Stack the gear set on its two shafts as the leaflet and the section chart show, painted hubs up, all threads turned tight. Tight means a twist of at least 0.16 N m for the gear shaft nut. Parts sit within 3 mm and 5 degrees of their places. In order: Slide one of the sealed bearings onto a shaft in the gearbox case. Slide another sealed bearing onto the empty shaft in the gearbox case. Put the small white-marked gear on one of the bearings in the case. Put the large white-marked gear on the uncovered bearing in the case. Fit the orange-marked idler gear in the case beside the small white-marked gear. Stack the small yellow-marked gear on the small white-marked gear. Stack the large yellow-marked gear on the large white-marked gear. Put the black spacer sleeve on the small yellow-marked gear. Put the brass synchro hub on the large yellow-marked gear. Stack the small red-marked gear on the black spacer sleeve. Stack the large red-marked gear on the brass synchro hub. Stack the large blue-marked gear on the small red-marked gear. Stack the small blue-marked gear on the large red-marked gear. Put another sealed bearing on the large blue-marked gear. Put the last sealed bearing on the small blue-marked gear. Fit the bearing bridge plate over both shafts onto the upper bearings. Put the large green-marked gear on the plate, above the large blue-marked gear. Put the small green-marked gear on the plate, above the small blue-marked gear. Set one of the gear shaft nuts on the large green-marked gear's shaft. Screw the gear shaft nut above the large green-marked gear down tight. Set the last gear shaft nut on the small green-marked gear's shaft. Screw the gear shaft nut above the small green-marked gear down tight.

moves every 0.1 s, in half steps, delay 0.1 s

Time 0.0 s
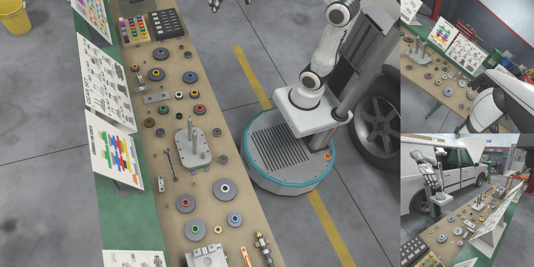C559 R535719552500600500405500469136t521485675i530648677m506649678r482650673l460647646e638690503

hold
Ri499500500m500498500
Ri497500500m500473498r500485502l500497502
Ri494500500m501437479r501441491l502469509
Ri493500499m502423446r502416458l509424494
Rm503445439r503429424l510414454
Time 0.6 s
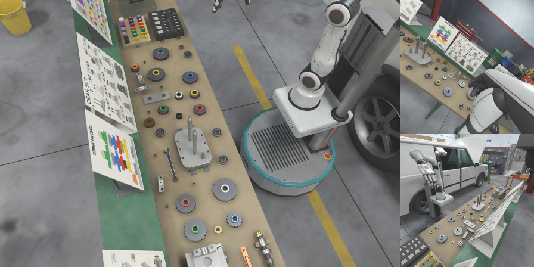C559 R535719552500600500405500469119t521485675i525648677m506600666r483608670l461627654e638690503

Rm502477457r501468434l507445436
Rr501494465l501486451
Rm500498491l501501482
Ri499501500m500500493r501500497l501501491
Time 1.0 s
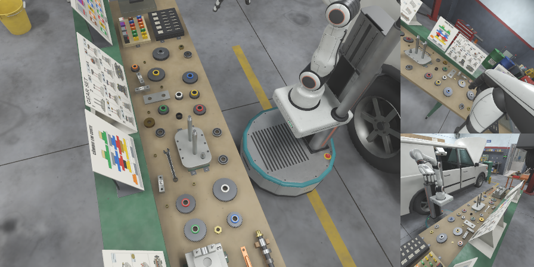C559 R535719552500600500405500469097t521484675i522643678m509562612r485557596l469555591e638690503

R494502492t500506501i500496500
R485508478t500511501i500490500
R477516457500502500500t500513501i500488500
R471524437500504500500t500513500i500489500
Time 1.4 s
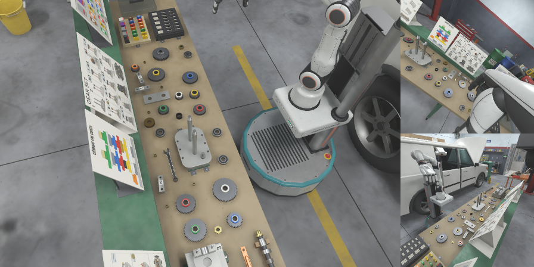C559 R533720549500600500405500469085t522493676i522635678m509562605r486557593l470555585e638690503

R471532418497512500500t500512500i500488500
R474538409493522501500t500513500i500488500
R479540405490530500500t500513500i500489500
R481538408488534501500t500512500i500488500
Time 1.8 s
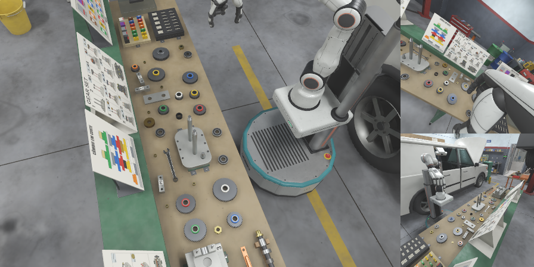C559 R526728530502600496402501481061t522509677i522620678m509562605r486557593l470555585e644690499

R485536413488536501500t500511500i500489500
R488534420487536503500t500510500i500495500
R491534423488534504500t500499500
R493532427488534504500t500509499i500488498m500500498r500501498l500501498
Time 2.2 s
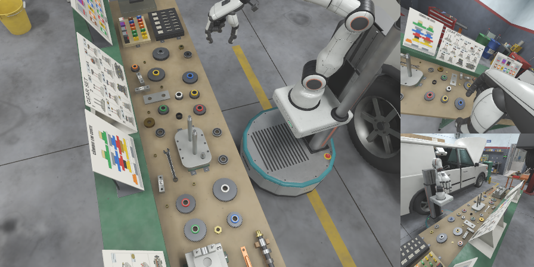C559 R522736511500599487400501508042t522522677i522609678m509562605r486557593l470555585e653691497

R496530430488536504500t500501500i500498500m501500500r500501500l500501500
R498530433489536506500t500502500i500498500m500500501r500500501
R502530432489534506500t500500501i500505501
R504530431488534504500t500501500
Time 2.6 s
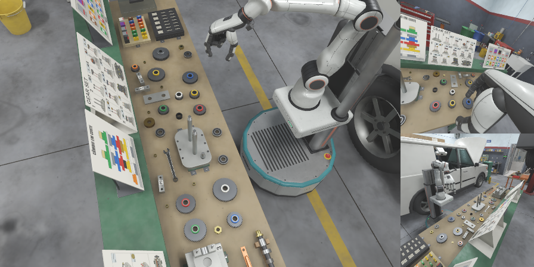C559 R521743495493598480406500534039t522524676i522606678m509562605r486557593l470556585e661692500

R504532431489534506500
R505532432489534506500
R508532430489534506500
R510534429489534506500
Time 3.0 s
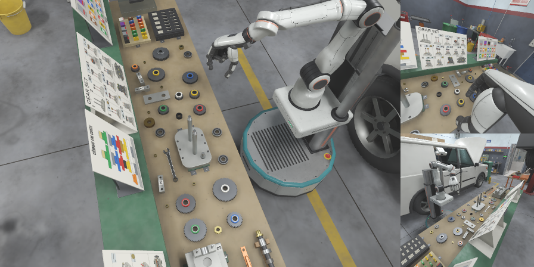C559 R521750480482595476419499558038t522525676i522608678m509562606r486557594l470556585e663693506

R512536425491534507500
R514536420491536507500
R517540415491536507500
R519542411491534507500
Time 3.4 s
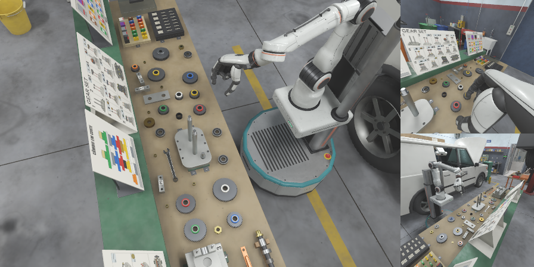C559 R523758462469592477438499578038t522525676i522608678m509562606r486557594l470556585e656692510

R522544409492530506500
R522542411494526505500
R519538421495518504500
R516532436496510501500
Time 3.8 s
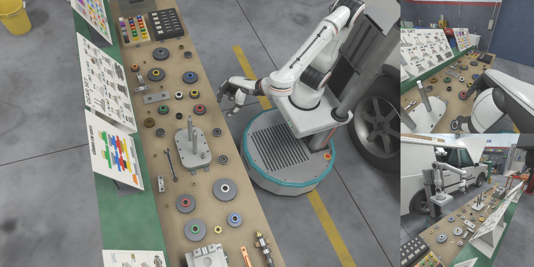C559 R527767442458589481457498590038t522525676i522608678m509562606r486557594l470556585e642690503

R511522456
R509514473
R504508486
hold
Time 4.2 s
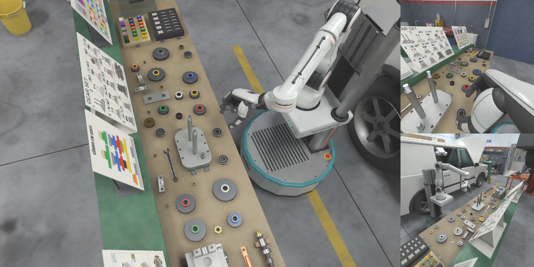C559 R529771433457588482460499592038t522525676i522608678m509562606r486557594l470556585e636690495

hold
hold
hold
hold
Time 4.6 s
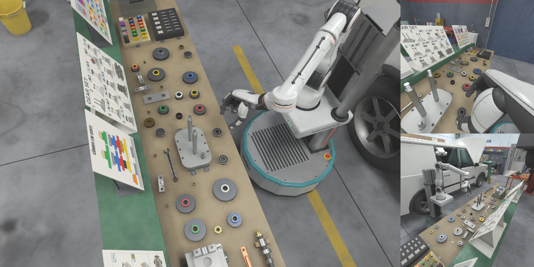C559 R529772433457588481459500591038t522525676i522608678m509562606r486557594l470556585e636690495

R501496504
hold
R500498503
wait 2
R500500503
R500510503e500510500
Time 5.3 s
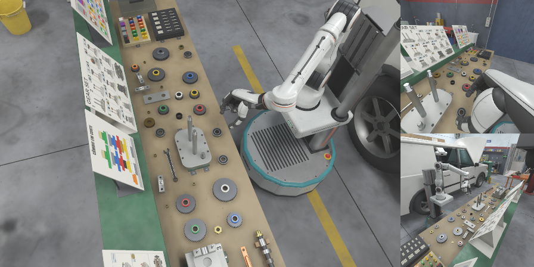C559 R529771433457588481459500591038t522525676i522608678m509562606r486557594l470556585e636690495

R501524502e500526500
R501540502e500538500
R501548502e499542498
R500548503e499542498
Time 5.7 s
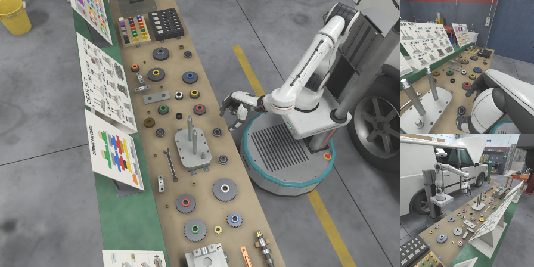C559 R529777433457588481459500591038t522525676i522608678m509562606r486557594l470556585e636695495

R500540503e500540500
R501538502e500540500
R501538502e500540500
R501536502e500540500
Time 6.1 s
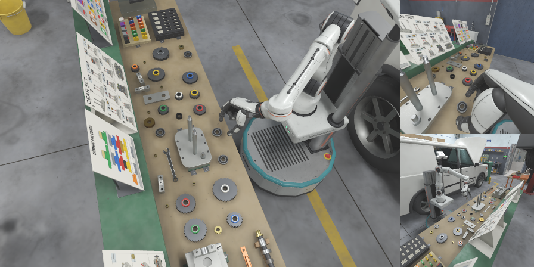C559 R529787433457588481459500591038t522525676i522608678m509562606r486557594l470556585e636704495

R500528503e501540502
R500512503e502526503
hold
R500498500
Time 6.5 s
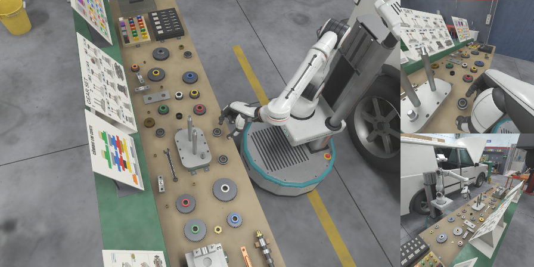C559 R529793433457588481459500591038t522525676i522608678m509562606r486557594l470556585e636712495

hold
hold
hold
R501502504
hold
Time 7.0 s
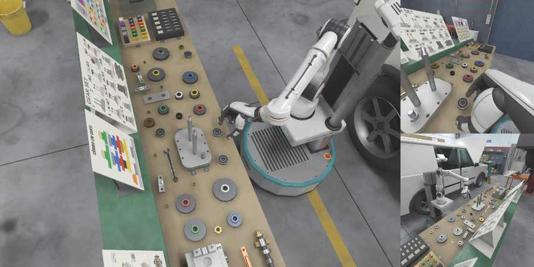C559 R529793433457588481459500591038t522525676i522608678m509562606r486557594l470556585e636712495

R500500503498502501500
hold
R500498500500500500500
hold
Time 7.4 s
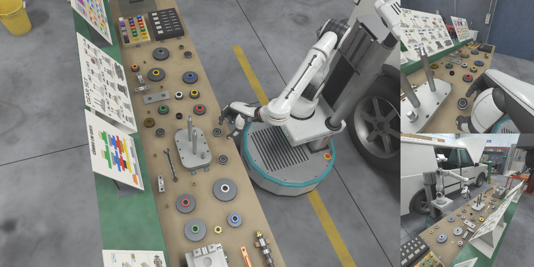C559 R529794433457588481460500592038t522525676i522608678m509562606r486557594l470556585e636712495

R501500502
hold
hold
R490508510t500501500i500499500
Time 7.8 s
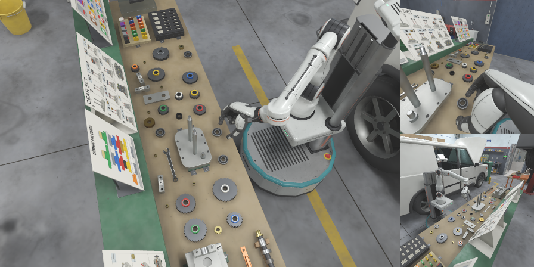C559 R529794433457588481460500592038t522525676i522608678m509562606r486557594l470556585e636712495

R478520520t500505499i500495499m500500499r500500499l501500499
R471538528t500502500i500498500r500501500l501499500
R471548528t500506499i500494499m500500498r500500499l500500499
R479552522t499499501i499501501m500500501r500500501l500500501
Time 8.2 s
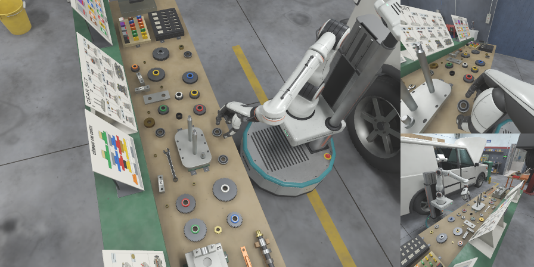C559 R525798437457588481460500592034t522528676i522605678m509562605r486557593l470556584e635712495

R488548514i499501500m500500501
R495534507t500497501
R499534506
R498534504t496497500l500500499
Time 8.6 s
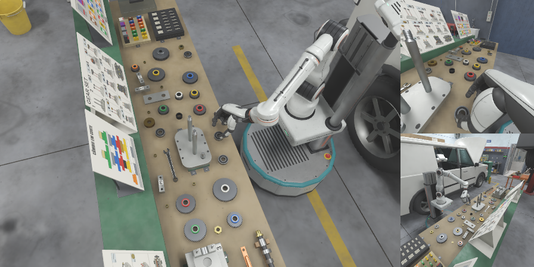C559 R522805439457588479459502591033t524529676i521605678m509562605r486557594l470556585e633712493

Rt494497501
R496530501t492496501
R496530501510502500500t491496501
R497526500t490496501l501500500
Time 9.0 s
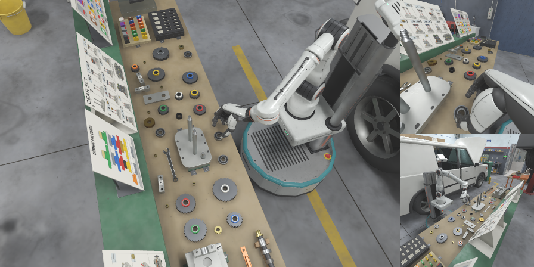C559 R522806440457587477459504591033t526529676i521605678m509562605r486557594l469556584e634712494

R499512496514502502500t490496501
R503494490517502502500t489495501
R513472474514502502500t489495500
R526456459508502501500t492496500
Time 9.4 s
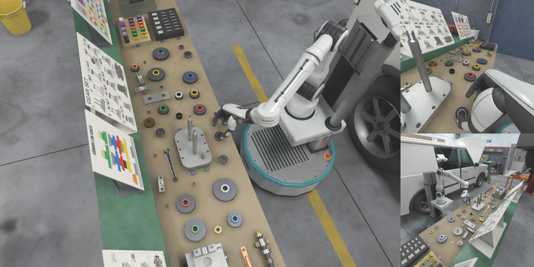C559 R523804438457588482459499591036t518526677i521605678m509562605r486557594l470556585e633712493

R531458452t503501500
R531472452502502499500t506500500i500502500
R524492466t506501500
R515508480502500499500t503500500
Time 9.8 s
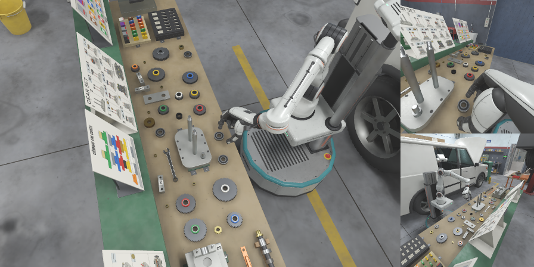C559 R529796428457589485461496592038t519525677i521606678m509562605r486557594l470556584e632713490

R507510492
hold
R501498502
hold
hold
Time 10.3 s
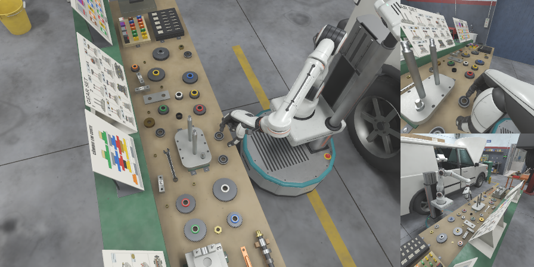C559 R530798426457589486461496592038t521525677i521607678m509562605r486557594l470556584e631713488

hold
R491502515494500499500t501504500i500498500
R480508526490500497500t501508499i501494499m500500498r500500498l500500498
R474520535493498498500t500503500i500498500m500500499r500500499l500499500
R476532534t500499500m500500501l500500501
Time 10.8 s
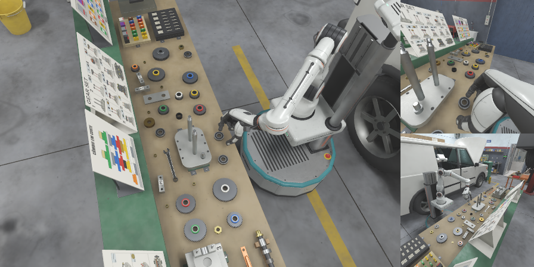C559 R528799429458589482461499592034t521529677i522605678m509562605r486557594l470556584e632713490

R484538525500500503500r500500501
R491538515500500503500m500500501
R496530508
R500520503
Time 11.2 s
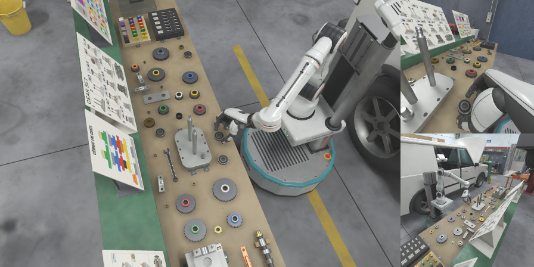C559 R524807434458588481459500591034t521528677i521605678m509562606r486557594l470556585e631713490

hold
R501510502t499499500
Ri499500500
hold
Rt498502500i499498500
Rt499508500i500492500
Rt499512500i500489500
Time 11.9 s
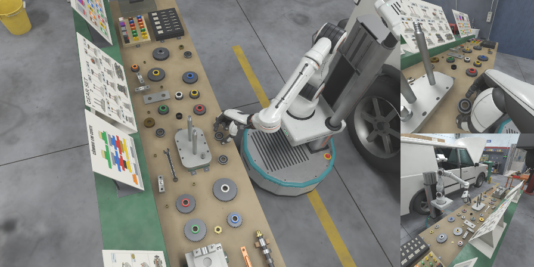C559 R524808434457588480459500591034t522528677i522605678m509562606r486557594l470556585e631713490

Rt499512500i500488500
R501510502500500500500t499502499i500497499
Rt499507498i501492498m500500497r500501497l501500497
Rt499513496i501485496m500499495r500500496l501500496
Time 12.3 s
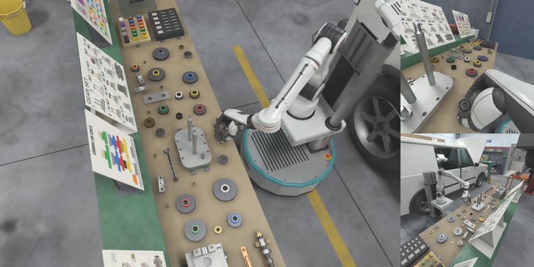C559 R524808434457588481459500591024t523535677i522599679m509562605r486557594l470556585e631713490

Rt499516496i501484496r500500496
R500508503m500500495r500500496l501501496
Rm500500495r500500496
R501504502r500500496l501501497
